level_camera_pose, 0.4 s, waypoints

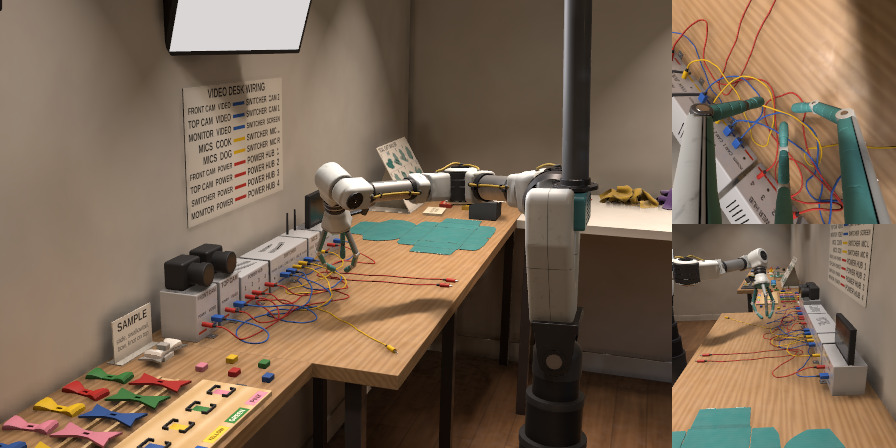R 13 618 2197, 7 89 45, -16 46 -88, 41, tips 0 -41 199, 17 10 199, -17 10 200. Base. Camera 717, 0 22 98, 100 0 0
R503654799507589545484546412041t500500500i500500500m500500500 B500500500

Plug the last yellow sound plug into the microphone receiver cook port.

R513656765522597513417526451041
